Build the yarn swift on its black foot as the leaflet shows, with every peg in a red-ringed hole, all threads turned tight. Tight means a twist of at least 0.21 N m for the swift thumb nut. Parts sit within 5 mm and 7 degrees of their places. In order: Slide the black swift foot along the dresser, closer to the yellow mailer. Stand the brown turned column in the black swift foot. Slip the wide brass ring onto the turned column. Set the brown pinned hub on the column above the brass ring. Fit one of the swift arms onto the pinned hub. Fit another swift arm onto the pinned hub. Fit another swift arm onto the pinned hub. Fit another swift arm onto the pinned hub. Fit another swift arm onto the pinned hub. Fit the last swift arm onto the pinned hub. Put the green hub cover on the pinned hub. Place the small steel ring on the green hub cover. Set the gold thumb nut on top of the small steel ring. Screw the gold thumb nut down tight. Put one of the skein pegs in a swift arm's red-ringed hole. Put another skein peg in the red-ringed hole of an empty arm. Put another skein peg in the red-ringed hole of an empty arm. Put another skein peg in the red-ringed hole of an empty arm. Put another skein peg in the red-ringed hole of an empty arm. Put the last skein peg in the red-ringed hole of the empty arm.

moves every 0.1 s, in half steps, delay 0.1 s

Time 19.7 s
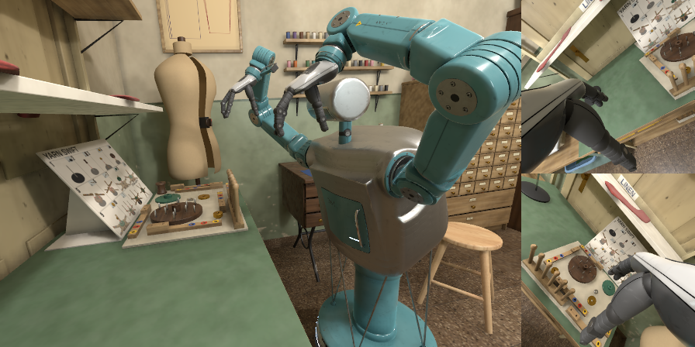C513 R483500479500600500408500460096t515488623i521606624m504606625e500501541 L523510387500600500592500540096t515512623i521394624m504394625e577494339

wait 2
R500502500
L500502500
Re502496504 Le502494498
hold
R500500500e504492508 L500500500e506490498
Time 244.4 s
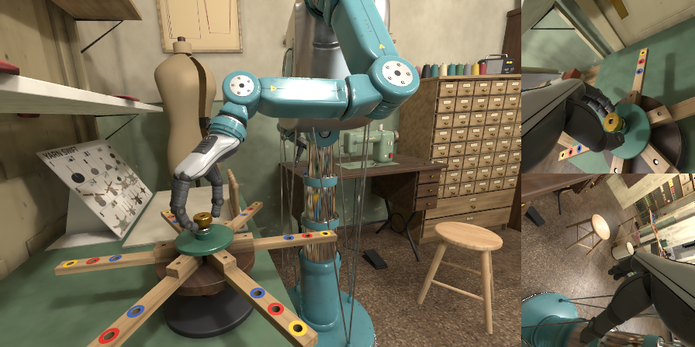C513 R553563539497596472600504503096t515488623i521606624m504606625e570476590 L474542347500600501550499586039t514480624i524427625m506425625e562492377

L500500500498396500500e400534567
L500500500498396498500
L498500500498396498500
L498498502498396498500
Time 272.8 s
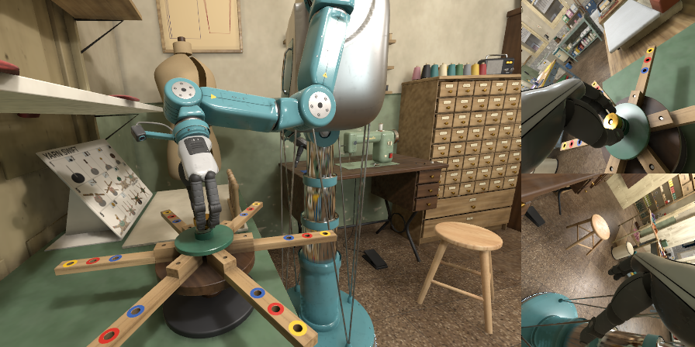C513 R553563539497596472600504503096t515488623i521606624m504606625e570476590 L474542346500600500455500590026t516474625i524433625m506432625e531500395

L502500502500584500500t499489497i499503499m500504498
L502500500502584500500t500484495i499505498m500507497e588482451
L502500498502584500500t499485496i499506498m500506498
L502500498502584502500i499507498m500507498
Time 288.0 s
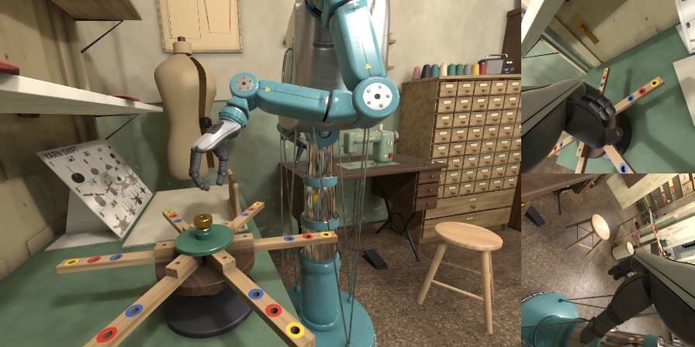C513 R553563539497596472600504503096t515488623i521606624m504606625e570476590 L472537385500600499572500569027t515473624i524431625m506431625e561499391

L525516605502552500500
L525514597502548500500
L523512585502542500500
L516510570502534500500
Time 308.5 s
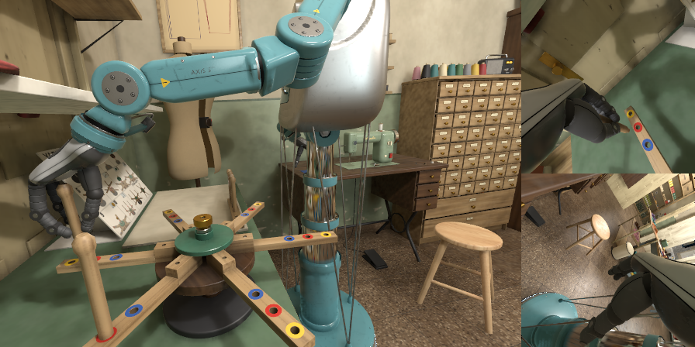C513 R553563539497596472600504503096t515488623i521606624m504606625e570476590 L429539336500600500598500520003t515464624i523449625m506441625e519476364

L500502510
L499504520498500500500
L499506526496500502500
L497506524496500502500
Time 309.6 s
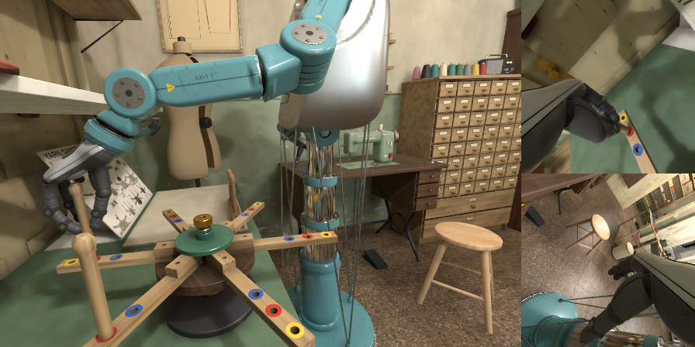C513 R553563539497596472600504503096t515488623i521606624m504606625e570476590 L428540341499600497598502520003t515464624i523449625m506441625e521479365

L500508500498500500500
L500510500t498490497m500509496
L500510500
L500510500
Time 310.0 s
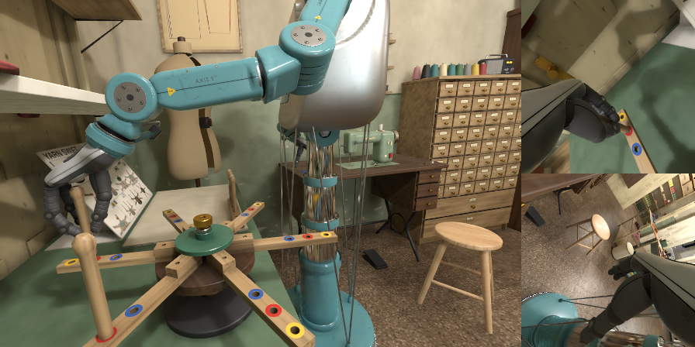C513 R553563539497596472600504503096t515488623i521606624m504606625e570476590 L428542341499600497598502520003t515464624i523450625m506441625e521479365

L500512500
L500512500
L500512500
L500510502
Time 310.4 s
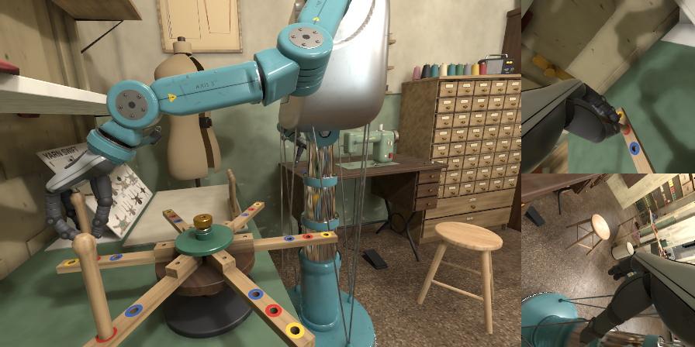C513 R553563539497596472600504503096t515488623i521606624m504606625e570476590 L428544341499600497598502520003t515464624i523450625m506441625e520479366

L500510500
L502514500
L500500500
hold
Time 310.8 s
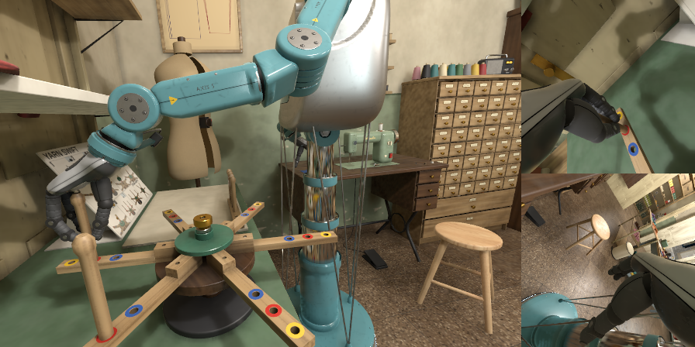C513 R553564539497596472600504503096t515488623i521606624m504606625e570476590 L428545341498600496598502520003t515464624i523450625m506442625e519479367

Li500499500
hold
hold
hold
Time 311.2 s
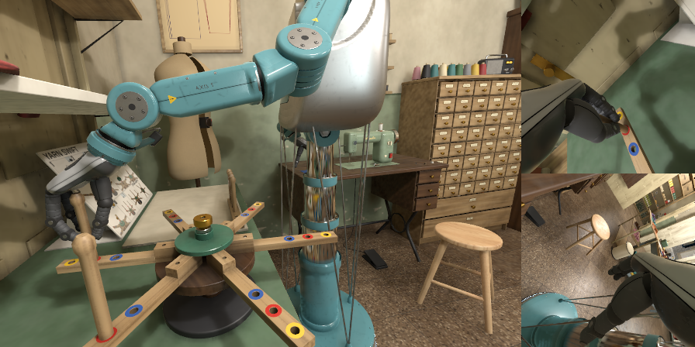C513 R553564539497596472600504503096t515488623i521606624m504606625e570476590 L428544341499600497598502520004t515464624i523449625m506441625e519479367

Lt499494498m500505498
L502500500t500499500m500501500
Lt500501500i500499500m500499500
Lt500502500i500498500m500499500
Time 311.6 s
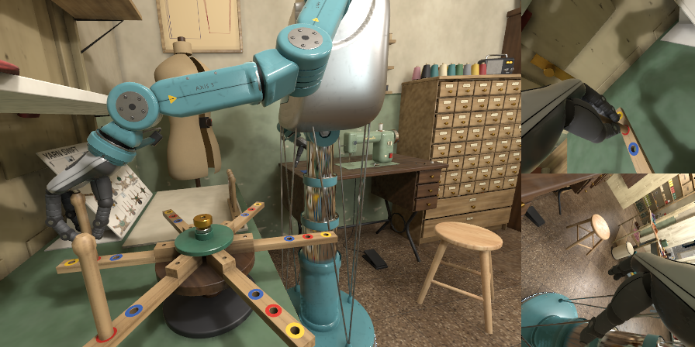C513 R553563539497596472600504503096t515488623i521606624m504606625e570476590 L428544341499600497598502520005t515465624i523449625m507441626e519479366

Lt500502500i500497500m500498500
Lt500502500i500497500m500497500
Lt500507500i500488501m500492500
Lt500508500i500486501m500492500
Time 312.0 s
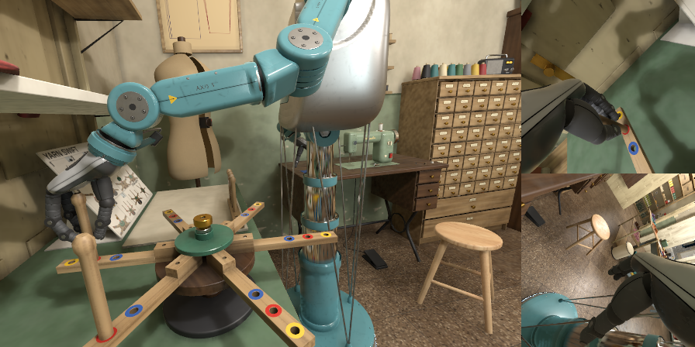C513 R553563539497596472600504503096t515488623i521606624m504606625e570476590 L428545341499600497598502520011t514467624i523446625m507438626e520480366

Lm500495500
hold
Lt501501500
hold
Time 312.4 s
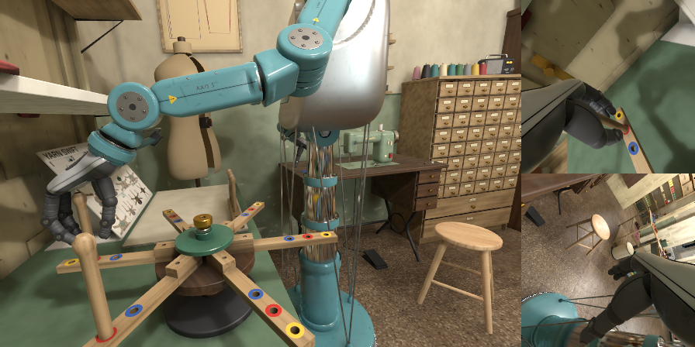C513 R553563539497596472600504503096t515488623i521606624m504606625e570476590 L428545341499600497598502520028t515474624i523432626m507431626e520480366

hold
hold
hold
hold
L496498512
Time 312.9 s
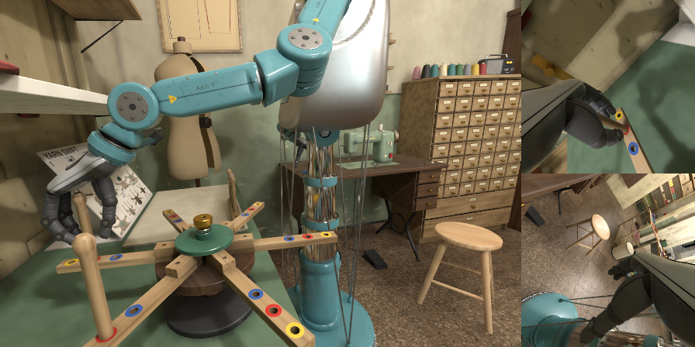C513 R553563539497596472600504503096t515488623i521606624m504606625e570476590 L428544341499600497598502520028t515475624i523432626m507431626e520480366

L495494528t500501500i500498500m500499500
L498490554
L506484576500502500500
L525482591502504500500
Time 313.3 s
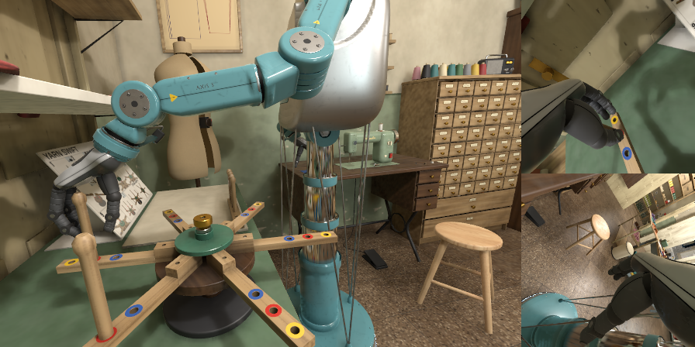C513 R553563539497596472600504503096t515488623i521606624m504606625e570476590 L428543347499600497598502520029t515475624i523431626m507431626e521481367

L543480597502506500500
L553480598502508500500
L557482598502510498500
L557482600502510498500
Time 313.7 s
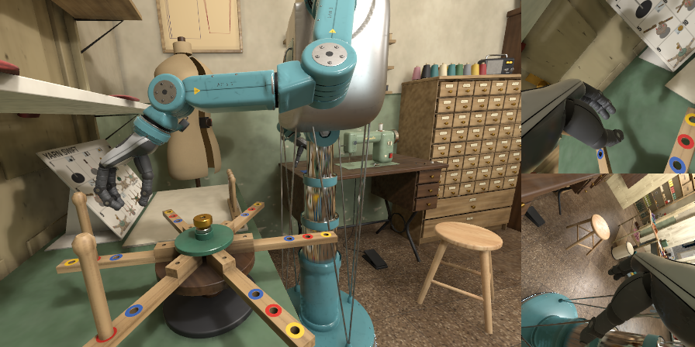C513 R553563539497596472600504503096t515488623i521606624m504606625e570476590 L435539367498600497599502516030t515475624i523430626m507430626e532486368

L555482600502508498500
L555482598502508498500
L557484598502508498500
L557488598502510500500
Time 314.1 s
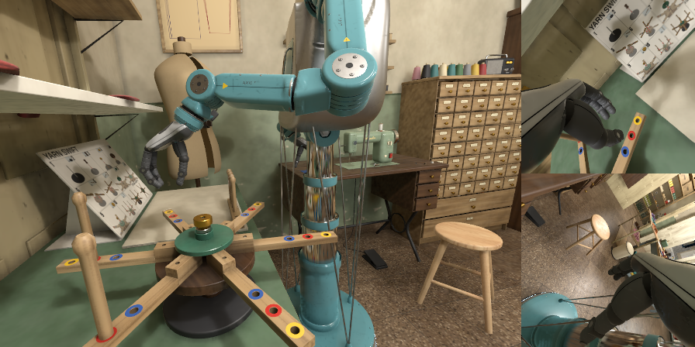C513 R553564539497596472600504503096t515488623i521606624m504606625e570476590 L447535388499600498599501510030t515475624i523430626m507430626e542490371

L557494600502510500500
L557502600502508498500
L555508600502508498500
L555516598502510498500
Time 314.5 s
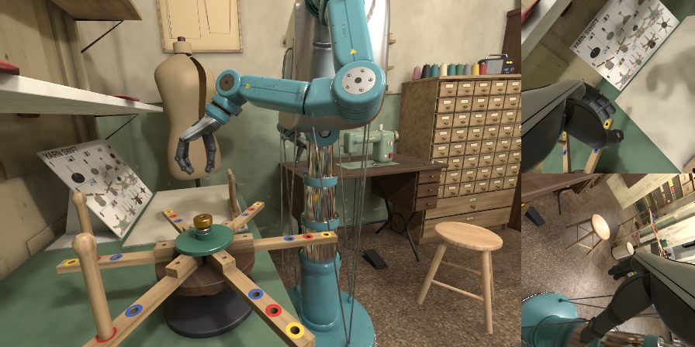C513 R553563539497596472600504503096t515488623i521606624m504606625e570476590 L460534409499600499600501504030t515475624i523430626m507430626e550494378

L555524596502510498500
L549528586502508500500
L542530575500506500500
L530524553500504498500
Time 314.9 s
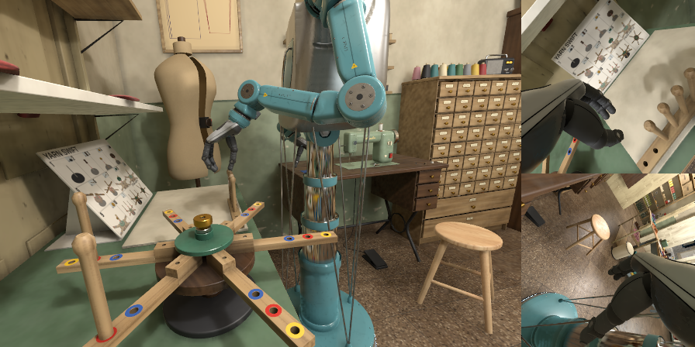C513 R553563539497596472600504503096t515488623i521606624m504606625e570476590 L472539431499600500600501497030t515475624i523430626m507430626e558499391

L517516531
L508508514502502500500
hold
L500502500
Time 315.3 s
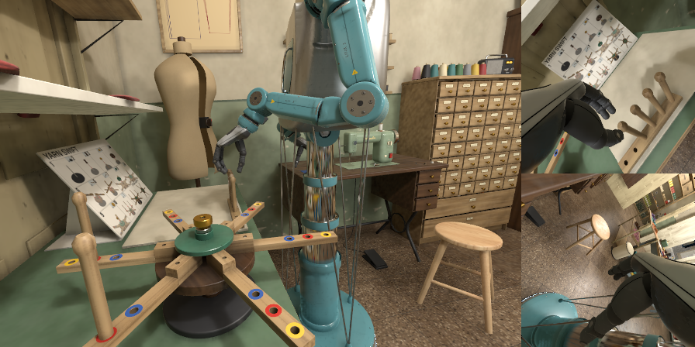C513 R553563539497596472600504503096t515488623i521606624m504606625e570476590 L476542437500600501600500496030t515475624i523430626m507430626e560500393

hold
L500500500
hold
hold
L500512500
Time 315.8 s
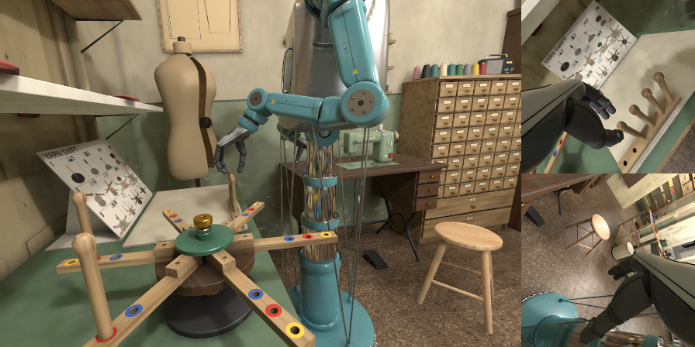C513 R553563539497596472600504503096t515488623i521606624m504606625e570476590 L476542437500600501600500495030t515475624i523430626m507430626e560500393

L500528500
L498552502
L498572502498500500500t500497500i500503500m500504500
L500580500t500495500i500506500m500506500
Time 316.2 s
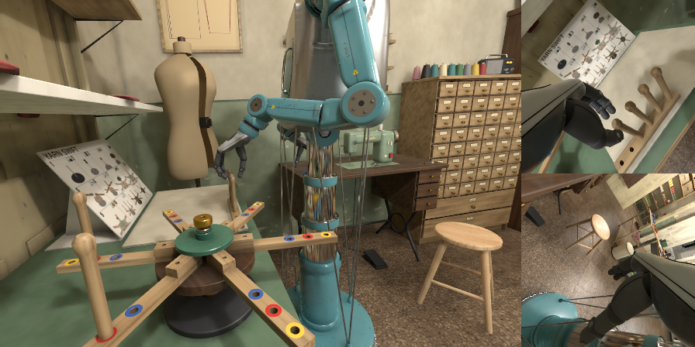C513 R553563539497596472600504503096t515488623i521606624m504606625e570476590 L476550438500600500600500495030t515475624i523430626m507430626e560500395

L500574500t500495500m500506500e494502506
L500556500t500495500i500505500m500505500
L500536500t500497499i500502499m500502499
L500516500t500493498i500504499m500504498
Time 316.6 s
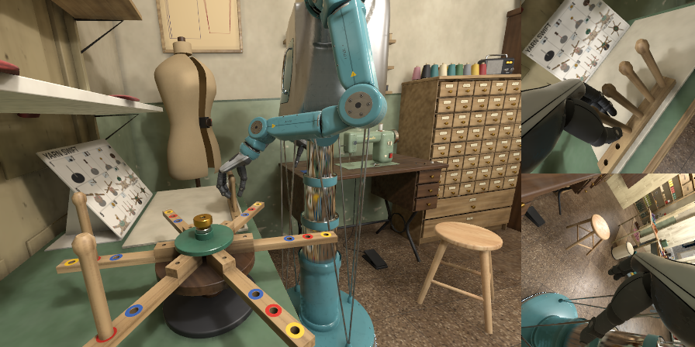C513 R553563539497596472600504503096t515488623i521606624m504606625e570476590 L476563437500600500600500495019t515470624i523436626m507437626e559500396

L500504500t499500500i500501500m500501500
Lt500497500i500502500m500502500
Lt500502501i500500501m500500501
Lt500497500i500504500m500505500
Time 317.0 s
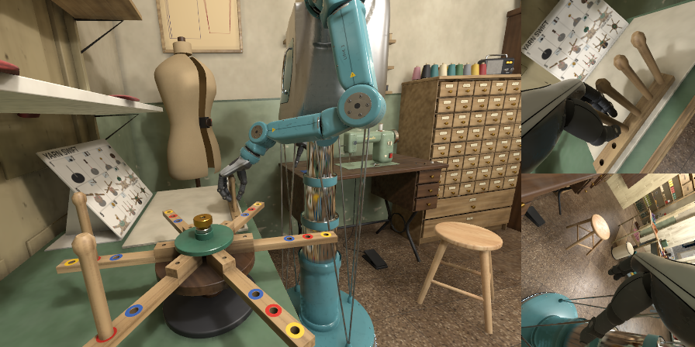C513 R553564539497596472600504503096t515488623i521606624m504606625e570476590 L476565438500600500600500495013t515467624i523439625m507439625e559501396

Li500504500
Lt500496501i500506500m500505500
Lt500501500i500505500m500499500
Lt500499500i500501500m500501500
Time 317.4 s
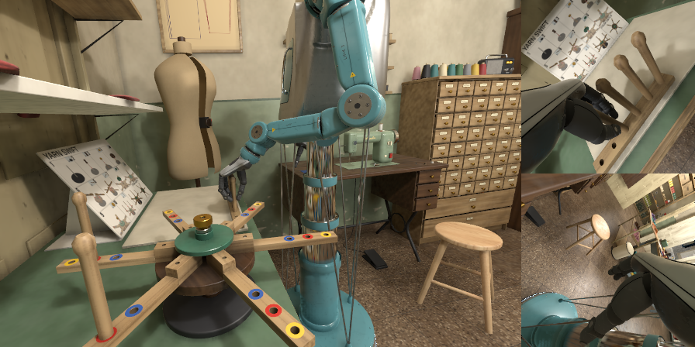C513 R553563539497596472600504503096t515488623i521606624m504606625e570476590 L476565438500600500600500495009t515466625i524443626m507443626e559501396

Lt501494498i500501499m499504498
Lt501490497i499502498m499506498
hold
Li499504498
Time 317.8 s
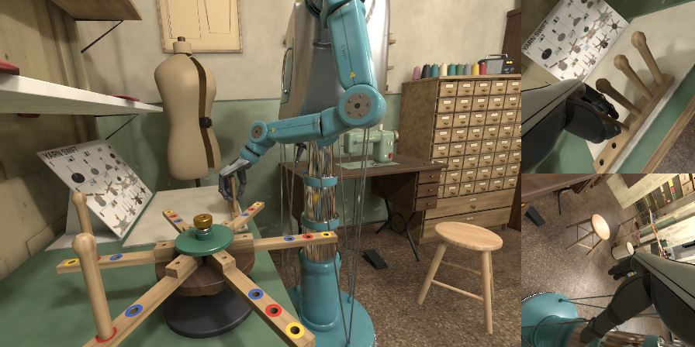C513 R553563539497596472600504503096t515488623i521606624m504606625e570476590 L476565438500600500600500495007t515465624i524444625m506444625e559501396

hold
hold
L500490500i499504499
L500478500
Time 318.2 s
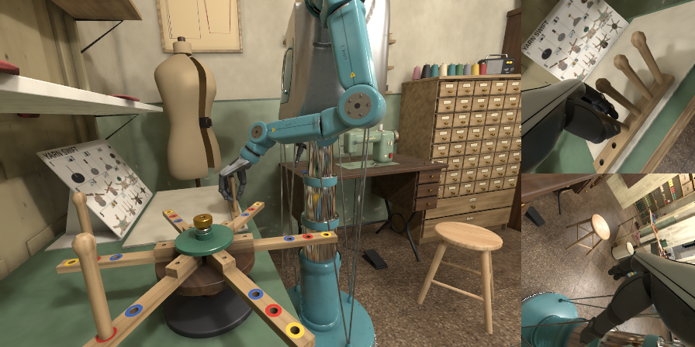C513 R553563539497596472600504503096t515488623i521606624m504606625e570476590 L476565438500600500600500495006t515465624i524444625m506444625e559501396

L500464498
L502452494
L503436480500502500500
L507424460
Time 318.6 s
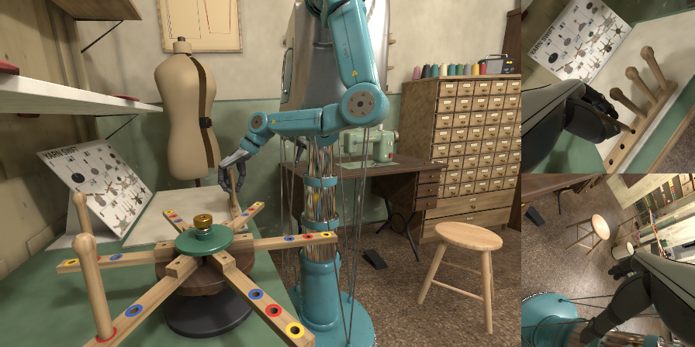C513 R553564539497596472600504503096t515488623i521606624m504606625e570476590 L476556437500600500600500495006t515465624i523444625m506444626e560500395

L512432430500504498500
L517448407500506498500t500490497m500506497
L519460395500508500500t500489496i499505498
L519468393500506500500i499506498
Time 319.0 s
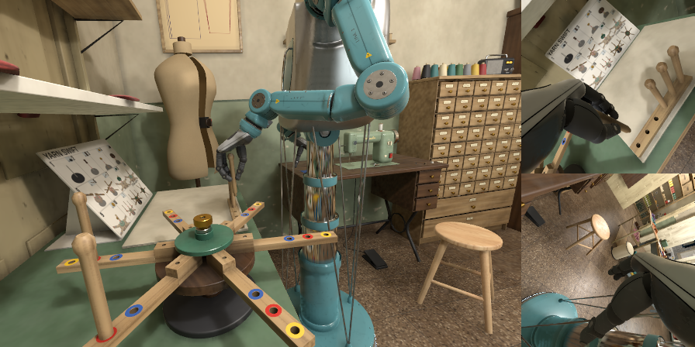C513 R553564539497596472600504503096t515488623i521606624m504606625e570476590 L479543421500600500600500492006t515465624i523444625m506444625e563494380

L519470393500506500500e517410397
L519470391500506500500t500489497
L518472389500506500500t500490498i499504499
L520476389500506498500t500489497i499505499
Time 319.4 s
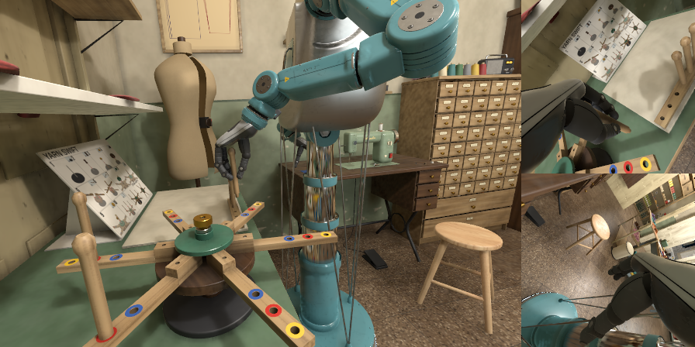C513 R553564539497596472600504503096t515488623i521606624m504606625e570476590 L483536398500600500599500487006t515465624i524445625m506444625e567475359

L520482389500506498500
L519484393498506500500i499505498e509402462
L519488397498506500500e513430482
L519492399498506500500e524460497
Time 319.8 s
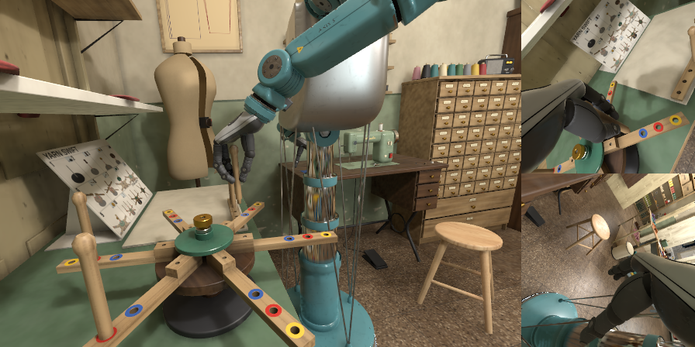C513 R553564539497596472600504503096t515488623i521606624m504606625e570476590 L487532375500600500598500482006t515465624i524445625m506444625e569451346

L519496395498506500500e530490509
L520500389500506498500e532510515
L520502385500506500500e531530521
L518504387500506500500e521556527
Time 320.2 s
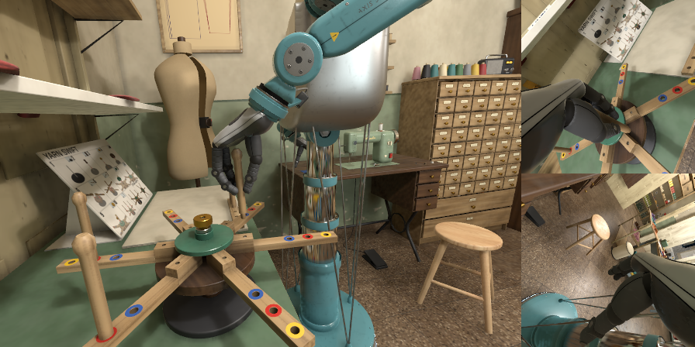C513 R553563539497596472600504503096t515488623i521606624m504606625e570476590 L491532352501600500598499478006t515465624i524445625m506444625e574446347

L520508389500508500500e507570530
L521510391500508500500e485558519
L521514391498508500500e464534501
L518514389498506500500
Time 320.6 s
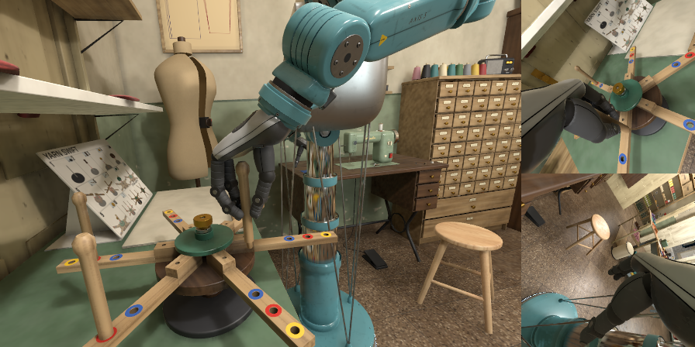C513 R553563539497596472600504503096t515488623i521606624m504606625e570476590 L495533328500600501596500473006t515465624i524445625m506444625e575459352

L517512399498506498500
L515512417498504498500
L512516446
L507522474
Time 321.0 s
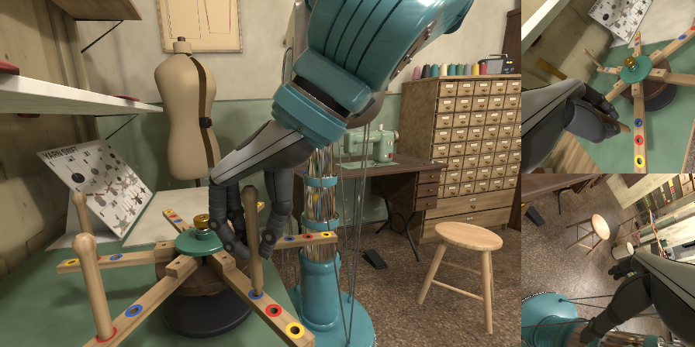C513 R553563539497596472600504503096t515488623i521606624m504606625e570476589 L498537308500600501595500469006t515465624i524445625m506444625e561463349

L504520490
hold
hold
hold
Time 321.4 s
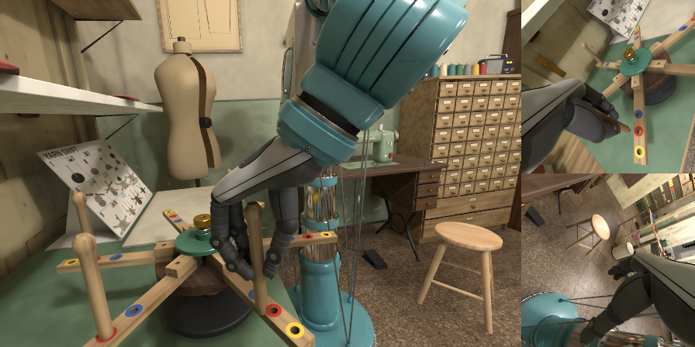C513 R553563539497596472600504503096t515488623i521606624m504606625e570476589 L499539307500600500595500470006t515465624i524445625m506444625e558464350

L506502506500502502500
L512504512
L516504513500500504500
L516502511
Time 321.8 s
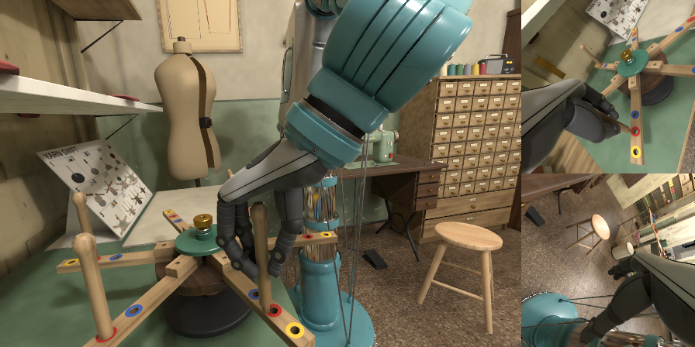C513 R553563539497596472600504503096t515488623i521606624m504606625e570476589 L500540309499600500595501469006t515465624i524445625m506444625e560465350

L512502508500500502500
hold
hold
hold
L500502500
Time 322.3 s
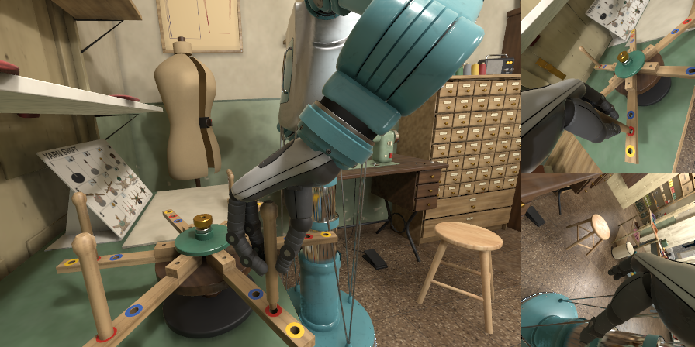C513 R553563539497596472600504503096t515488623i521606624m504606625e570476589 L502540310498600500595502469006t515465624i524445625m506444625e564465351

L500504500
L500508500
L500510500
L500512500
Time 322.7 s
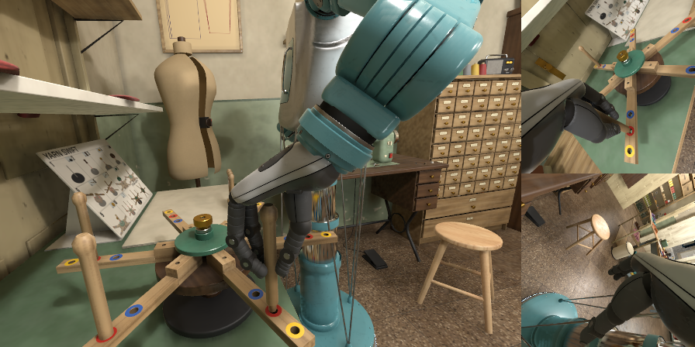C513 R553563539497596472600504503096t515488623i521606624m504606625e570476589 L502541310498600500595502469006t515465624i524445625m506444625e563466351

L500512500
L500510502t501490497i499504499m500505498
L500510502t500492497i499503499m500504498
L500512500
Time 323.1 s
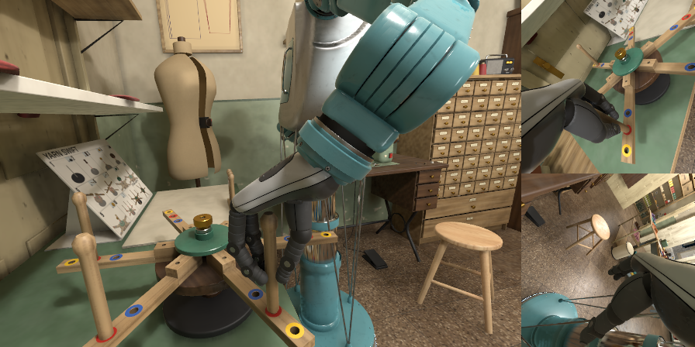C513 R553563539497596472600504503096t515488623i521606624m504606625e570476589 L502544310498600500595502469006t515465624i524444625m506443626e562467352

L500512500
L500512500500498500500t501491497m500505498
L500498500500500500500t501489497i499504498
Li499504499
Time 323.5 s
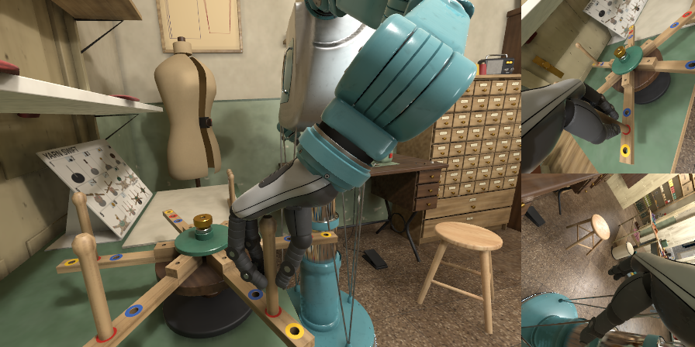C513 R553564539497596472600504503096t515488623i521606624m504606625e570476589 L502544310498600500595502469006t515465624i523444625m507444625e561468352

hold
L500500500
hold
hold
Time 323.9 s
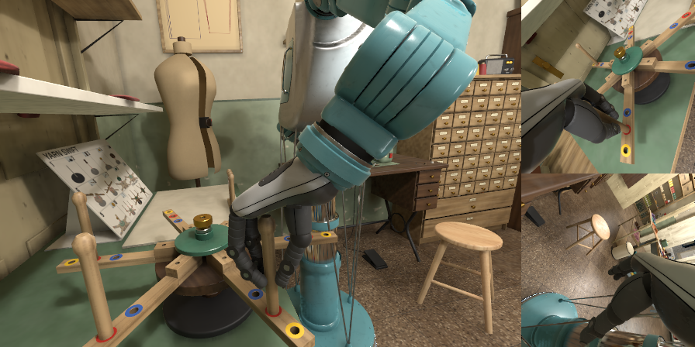C513 R553564539497596472600504503096t515488623i521606624m504606625e570476589 L502544310498600500595502469006t515464624i523444626m507443626e561468352

Lt500495499i500502499m500503499
Lt500499500i500499500m500501500
L502500500500498500500t500501500m500499500
Lt500501500i500498500m500498500
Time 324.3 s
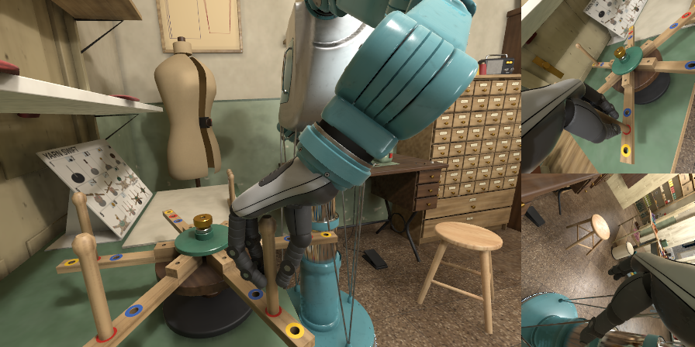C513 R553563539497596472600504503096t515488623i521606624m504606625e570476589 L502544310498600500595502469008t515466625i524443626m507443626e561468352

Lt500502500i500498500m500497500
Lt500502500i500497500m500497500
Lt500508500i500491500m500491500
Li500491500
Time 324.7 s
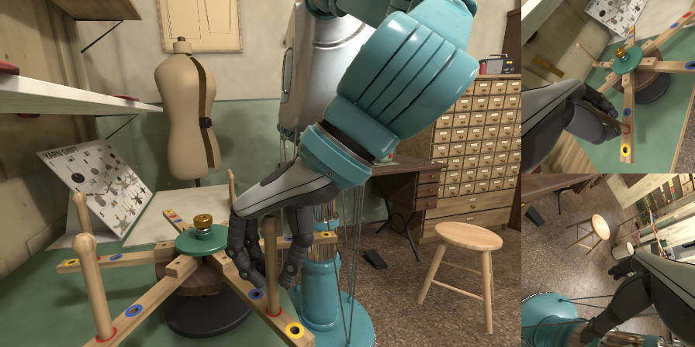C513 R553563539497596472600504503096t515488623i521606624m504606625e570476589 L502544310498600500595502470013t515468625i524440626m507439626e562468352

hold
hold
hold
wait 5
L496498512t500501500i500499500m500499500
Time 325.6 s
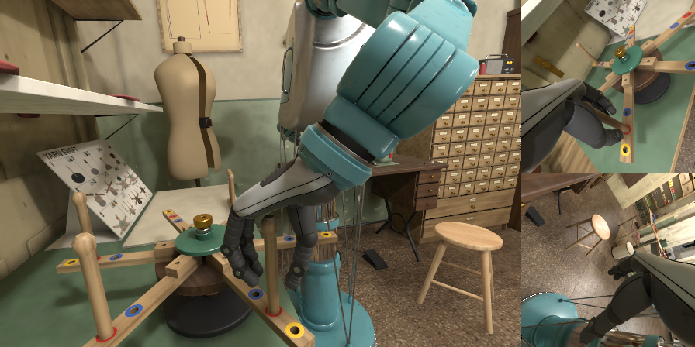C513 R553563539497596472600504503096t515488623i521606624m504606625e570476589 L502544310498600500595502470028t515475625i524432626m507432626e562468352

L491496526
L486490550500498500500
L480484573500496500500
L475482591500496500500
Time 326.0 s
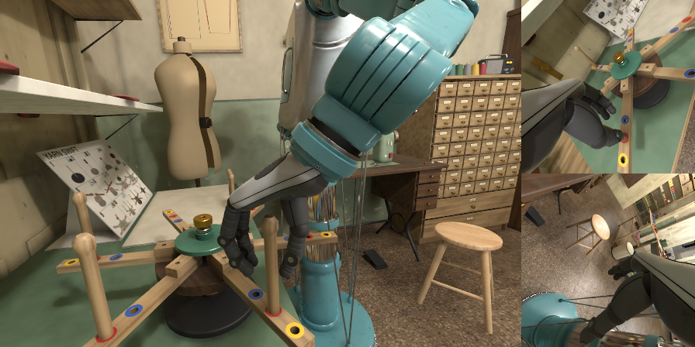C513 R553563539497596472600504503096t515488623i521606624m504606625e570476589 L500543315498600500595502470029t515475625i524431626m507431626e567467353

L469480601502496500500e544476505
L467480607502496500500
L465480607502496500500
L465482609502494502500e514494504
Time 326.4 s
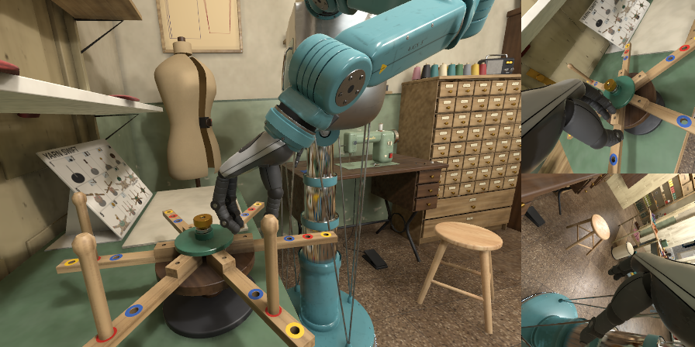C513 R553563539497596472600504503096t515488623i521606624m504606625e570476589 L495539336499600499596501473029t515475625i524431626m507431626e577462354

L463482607502494502500e509520516
L461486607502494500500e499536520
L459488605502494500500e489544522
L459490603500494500500e481554529
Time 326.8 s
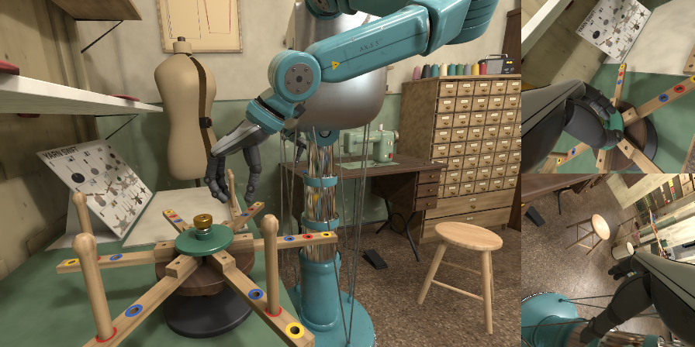C513 R553564539497596472600504503096t515488623i521606624m504606625e570476589 L487536359498600500597501477029t515475625i524431626m507431626e578465357

L457490603500494500500e473564537
L455492603500494500500e463570543
L455496601502494500500e458570549
L459498603502494500500
